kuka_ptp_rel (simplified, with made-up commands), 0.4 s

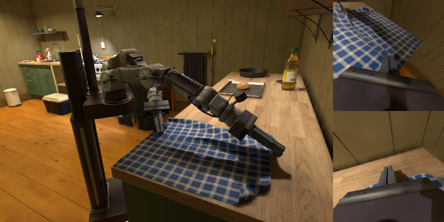R joints 58 74 36 40 10 -43, 493 -816 972, 56 -68 -47, -77 -64 1, 2. L joints -68 64 62 89 24 -106, 214 -489 929, -11 -82 -56, -99 13 0, 4. Torso joints 639. Camera 52 -1214 1297, 24 90 -35, 96 -28 -5

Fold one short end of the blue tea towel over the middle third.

R: PTP_REL {A1 -0.17, A2 4.18, A3 -2.14, A4 -3.56, A5 -2.84, A6 4.49}
R: GRIP(3.8)
L: PTP_REL {A1 0.00, A2 -0.01, A3 0.03, A4 0.06, A5 0.00, A6 -0.07}
L: GRIP(7.0)
